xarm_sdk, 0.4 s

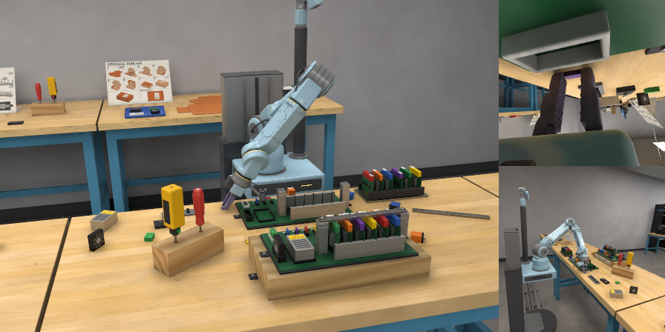R 418 -236 15, -3 -52 -86, 100 -5 0, 18. Base. Camera 1901 -507 686, -92 22 -33, 24 97 -2
arm.set_servo_cartesian([417.9, -236.5, 14.8, -179.9, 31.2, 87.1])
arm.set_gripper_position(209)
base.move(0.0, 0.0, 0.0)

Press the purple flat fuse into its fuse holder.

arm.set_servo_cartesian([418.0, -234.3, 14.8, -179.9, 31.2, 87.1])
arm.set_gripper_position(0)
